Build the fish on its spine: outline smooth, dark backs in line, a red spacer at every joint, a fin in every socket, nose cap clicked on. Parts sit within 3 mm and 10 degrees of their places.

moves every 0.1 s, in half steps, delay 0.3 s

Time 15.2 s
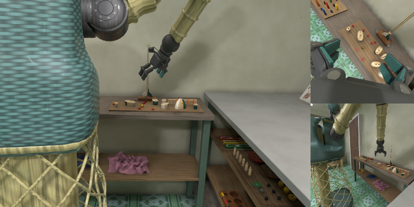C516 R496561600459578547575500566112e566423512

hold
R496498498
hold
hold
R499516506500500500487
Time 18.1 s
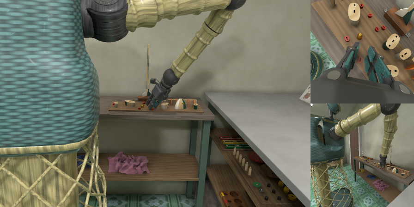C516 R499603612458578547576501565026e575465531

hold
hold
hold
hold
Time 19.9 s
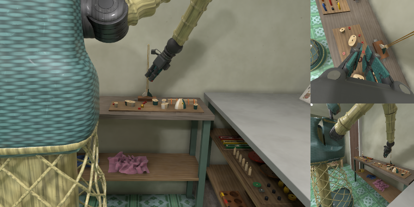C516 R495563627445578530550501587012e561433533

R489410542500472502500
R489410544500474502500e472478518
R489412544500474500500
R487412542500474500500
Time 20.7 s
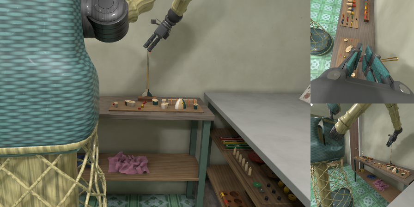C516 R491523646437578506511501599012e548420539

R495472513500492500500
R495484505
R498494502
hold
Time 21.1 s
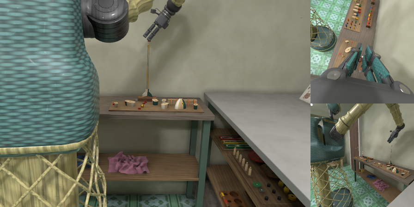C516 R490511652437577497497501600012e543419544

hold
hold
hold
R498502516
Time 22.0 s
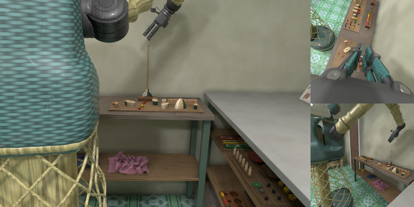C516 R490510655436577497496501600012e540421549

hold
R498498502
hold
R496500500
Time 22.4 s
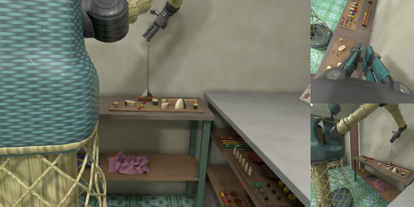C516 R489512668437577496495501600012e535426558

R498500498
hold
R500504498
R498514500
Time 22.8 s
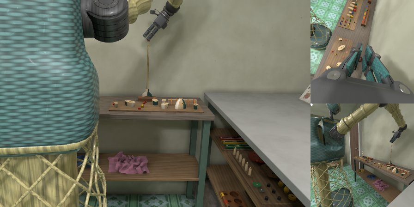C516 R489512669437577497496500600012e535427558

R496522502498500500500
R496520502
R498516500
R498512498
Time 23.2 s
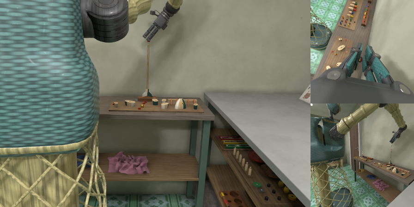C516 R489513668437577497495501600012e535427558

R498508498
R498504498
hold
hold
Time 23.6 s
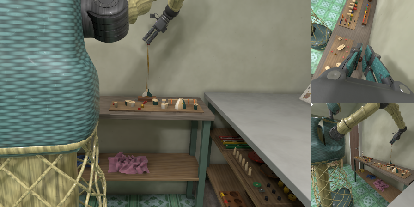C516 R489517669436577496496501600012e535429560

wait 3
R496498498
hold
hold
R498520498
R500546500
R500572500
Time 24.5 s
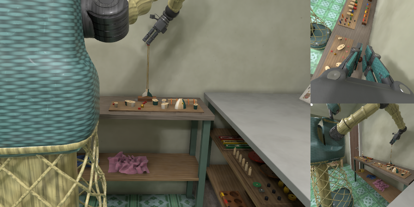C516 R489518669437577496496501600012e535429560

R500588500e499534522
R500592498
R498592498
R498592498
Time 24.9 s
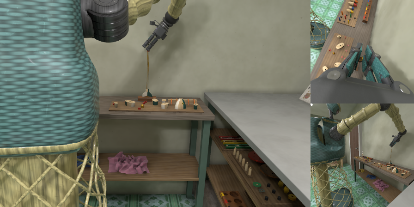C516 R489530669436577496495502600012e535434562

R500592498
R500594498
R500592498
R498592498
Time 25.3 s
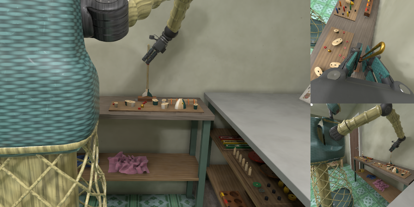C516 R489550669436577496495501600012e535443568

R498590498
R498584498
R500572498
R500552498
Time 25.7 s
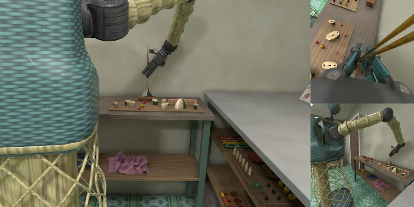C516 R489569669436577496495501600012e535456573

R500532498500502500513
R500514498
R498502498
hold
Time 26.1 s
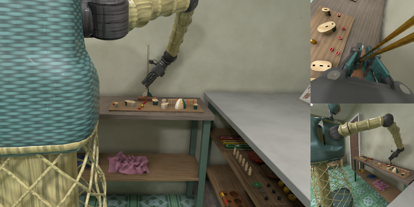C516 R489586669436577496496501600013e534466577

hold
hold
hold
hold
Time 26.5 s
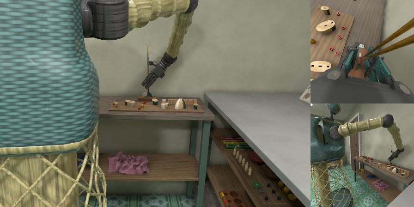C516 R489587669436577496496501600025e534468577

R500498502
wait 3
R522496499
R544492501
R562488498
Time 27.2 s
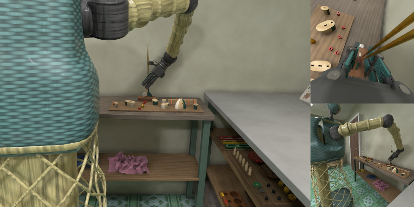C516 R489587669436577496496501600026e534468577

R565488490500504500503
R540492467500516498500e538470463
R507498441500526498503e546450450
R481500426500532500500e551448441
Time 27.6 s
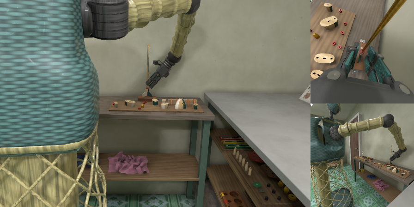C516 R498585669436577497496501600026e537469575

R466502422500534500500e547448440
R453506427500536500500e534454449
R440508437500536500500e523464461
R429510444500536500500
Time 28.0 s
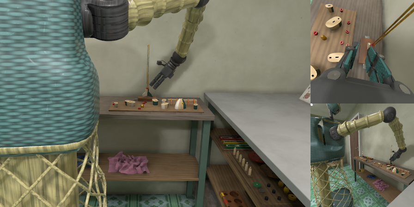C516 R501585658437577508514501599030e547460565

R422510451500536500500
R420510455500536498500
R418512456500538498500
R418510456500538500500
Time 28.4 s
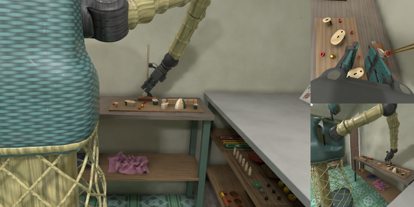C516 R491587645441577523538501593030e553453556

R420510455500536502500
R420512455500536500500
R420512455500536500500e493548525
R424510459500534500500e493554527
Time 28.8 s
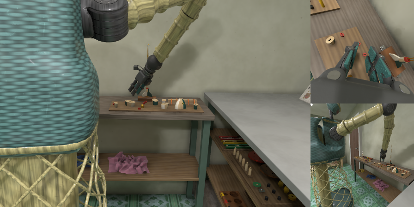C516 R471589634452578541566501575030e553452556

R437510465500530500500
R455506475500520500500
R470504484500512502500
R483502490500506502500
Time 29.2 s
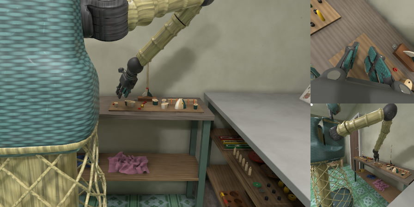C516 R454592624465578552584501555030e551461562

hold
hold
hold
hold
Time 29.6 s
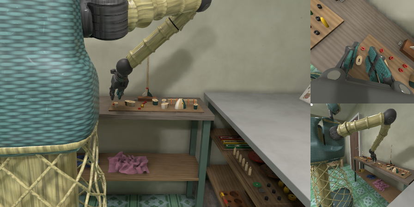C516 R446593620471578555589501545030e548466566

hold
R500518500
R502536498500502500500
R502538498
R500528500e502530504
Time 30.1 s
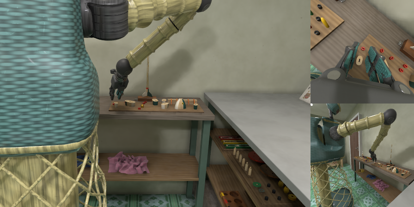C516 R446594620471578555589501545030e548466566

R498514500
hold
hold
R500500498500500500470
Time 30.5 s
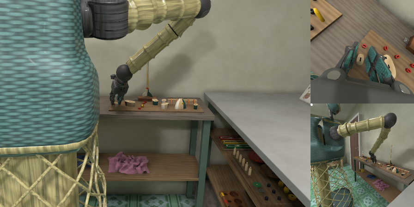C516 R447601620471578556590501544030e547473568

hold
hold
hold
hold
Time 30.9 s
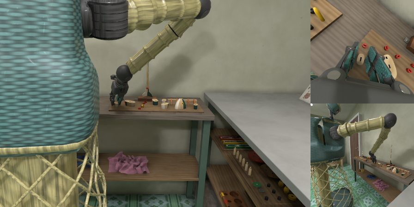C516 R447601620471578556590501544022e548473568

hold
R500478500
R502454504500502500500
R511440511500514498500
R521432522500526498500e500454486
R527434527500534498500
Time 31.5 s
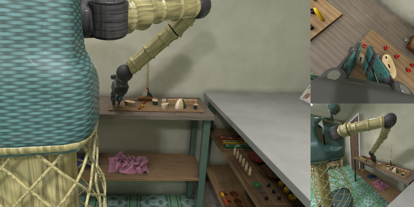C516 R447599620471578556590501544018e548472567

R530440529500536500500
R530440531500536500500
R530440531500538498500e495462493
R532440530502538498500e491466495
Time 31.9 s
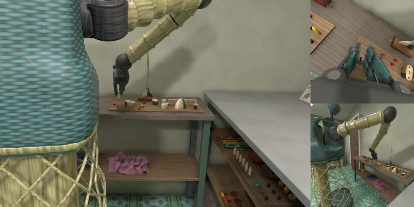C516 R451586624481578560596501529018e548461564

R532442530502538498500e491462495
R530440531500538500500e487464495
R530440529500538500500e485464496
R532440528500538498500e484464498
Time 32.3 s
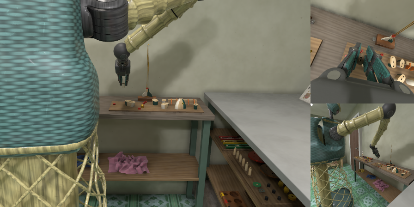C516 R458573630499578563600501501018e548453562

R532440530500536498500
R530440531500536500500
R530440531500538500500
R532442528500538498500
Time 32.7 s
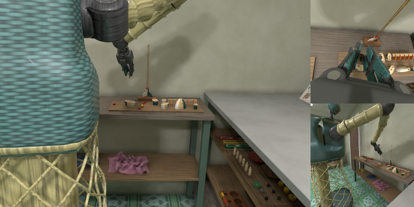C516 R466560636516578560596501473018e545445561

R530440529500536498500e482476500
R529440527500536498500e484480502
R532440528502538500500
R532440528502538500500
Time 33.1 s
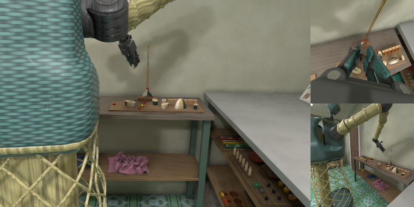C516 R472548642530578554587501450018e541438560

R529442527500536498500
R529442527500536498500
R530440529500536500500
R530440529500536500500
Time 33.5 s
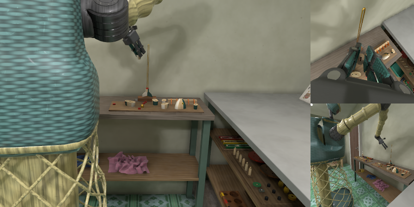C516 R480533649546578542567501426018e538433560

R529442527500536498500
R530444529500536498500
R526446531500536498500
R519460538502536498500
